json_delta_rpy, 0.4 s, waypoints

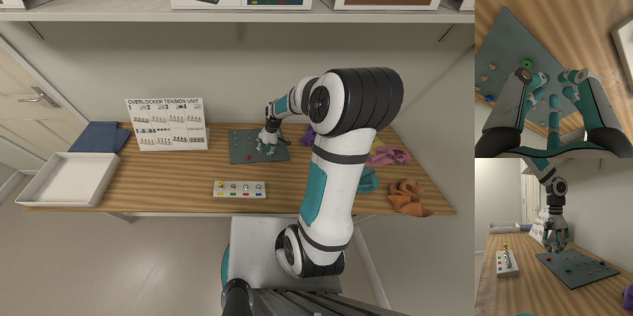R 545 59 107, 0 1 -100, 0 100 1, 32, tips 0 -24 146, 23 -8 146, 14 19 147, -14 20 147, -23 -8 146. Camera 14 191 782, 56 3 -82, 5 -100 0

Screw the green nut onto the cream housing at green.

{"arm": {"position": {"x": 38.2, "y": -44.4, "z": -7.2}, "rotation": {"roll": -0.3, "pitch": -0.1, "yaw": 26.3}, "thumb": {"thumb_x": 0.0, "thumb_y": -0.1, "thumb_z": 0.0}, "index": {"index_x": 0.0, "index_y": -0.1, "index_z": 0.0}, "middle": {"middle_x": 0.2, "middle_y": 0.1, "middle_z": 0.1}, "ring": {"ring_x": -0.1, "ring_y": 0.0, "ring_z": 0.0}, "little": {"little_x": -0.1, "little_y": -0.1, "little_z": 0.0}}}
